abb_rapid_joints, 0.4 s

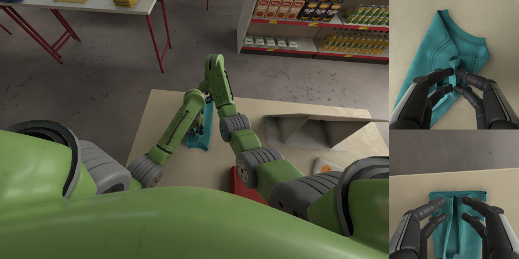R joints -18 34 20 50 141 128 -113, 611 9 37, 0 13 -99, -4 -99 -13, 30, tips 19 -23 147, 18 23 147, -18 23 146, -18 -23 147. L joints -26 -38 86 60 53 -138 17, 393 44 41, 0 0 -100, -46 89 0, 0, tips 18 9 145, 18 -7 144, -18 -8 144, -18 8 144. Torso joints 666. Base. Camera 94 7 690, 42 5 -91, 11 -99 0
T_ROB_R: MoveAbsJ [-18.3,34.4,19.9,50.5,141.4,127.9,-113.5], vmax, fine, tool0;
T_ROB_R: g_MoveTo 29.7;
T_ROB_R: Set_thumb [18.6,-23.0,146.5];
T_ROB_R: Set_index [18.4,22.7,146.5];
T_ROB_R: Set_middle [-18.4,22.8,146.2];
T_ROB_R: Set_ring [-18.4,-23.1,146.9];
T_ROB_L: MoveAbsJ [-26.3,-37.8,85.6,60.3,52.9,-138.4,16.6], vmax, fine, tool0;
T_ROB_L: g_MoveTo 0.2;
T_ROB_L: Set_thumb [17.9,9.0,144.6];
T_ROB_L: Set_index [18.4,-7.2,143.8];
T_ROB_L: Set_middle [-18.4,-7.6,144.4];
T_ROB_L: Set_ring [-18.4,8.2,144.5];
Set_torso [665.7];
Set_base [0.0,0.0,0.0];

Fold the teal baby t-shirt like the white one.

T_ROB_R: MoveAbsJ [-16.0,30.1,25.8,52.4,135.0,135.4,-119.1], vmax, fine, tool0;
T_ROB_R: g_MoveTo 29.9;
T_ROB_R: Set_thumb [18.6,-23.5,146.7];
T_ROB_R: Set_index [18.4,23.3,147.2];
T_ROB_R: Set_middle [-18.4,22.7,146.3];
T_ROB_R: Set_ring [-18.4,-23.0,146.9];
T_ROB_L: MoveAbsJ [-26.3,-37.8,85.6,60.3,52.8,-138.4,16.6], vmax, fine, tool0;
T_ROB_L: g_MoveTo 0.0;
T_ROB_L: Set_thumb [18.3,-3.2,138.6];
T_ROB_L: Set_index [18.4,10.7,134.7];
T_ROB_L: Set_middle [-18.4,10.8,134.9];
T_ROB_L: Set_ring [-18.4,-10.2,134.9];
Set_base [0.1,0.1,0.0];
